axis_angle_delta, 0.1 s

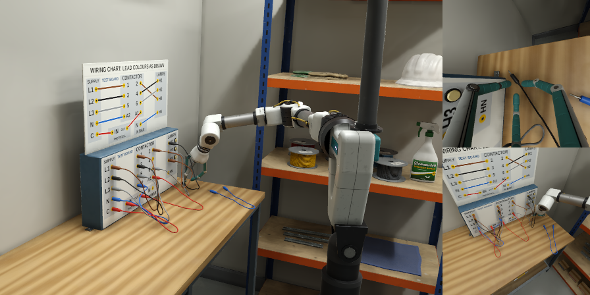R 611 -663 898, 39 -41 -82, -57 60 -57, 28, tips 0 -20 200, 17 10 200, -18 10 200. Base. Camera 270 1229 1525, 10 -97 -24, -99 -11 5

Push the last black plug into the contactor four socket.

position: 1.8 -2.3 -1.7; rotation: -0.06 -0.02 -1.00 6.5; gripper: 2.7; thumb: 0.0 0.0 0.0; index: 0.0 0.0 0.0; middle: 0.0 0.1 0.0
base: 0.0 0.0 0.0
